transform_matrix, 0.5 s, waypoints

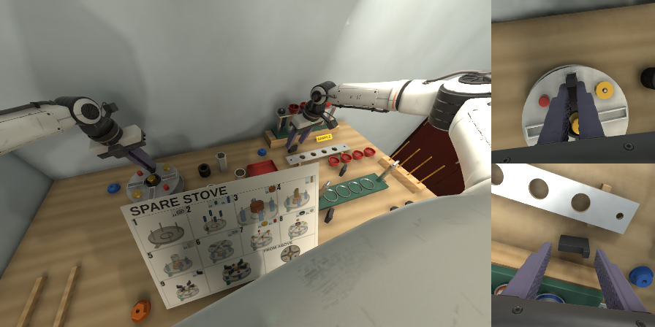R 562 -462 872, 21 1 -98, -6 100 0, 62. L 639 130 919, 16 -18 -97, -12 -98 17, 11. Base. Head -24 49. Camera 142 -32 1368, 60 -27 -75, -41 -91 0
right matrix: -0.977 -0.056 0.207 0.562 -0.054 0.998 0.014 -0.462 -0.207 0.003 -0.978 0.872; gripper: 0.062
left matrix: 0.980 -0.124 0.157 0.639 -0.094 -0.978 -0.184 0.130 0.176 0.166 -0.970 0.919; gripper: 0.011
base: 0.000 0.000 0.000
head: -0.418 0.849

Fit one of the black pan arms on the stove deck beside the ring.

right matrix: -0.976 -0.056 0.208 0.562 -0.054 0.998 0.014 -0.462 -0.209 0.003 -0.978 0.849
left matrix: 0.987 -0.120 0.107 0.640 -0.119 -0.993 -0.016 0.124 0.108 0.003 -0.994 0.912; gripper: 0.000
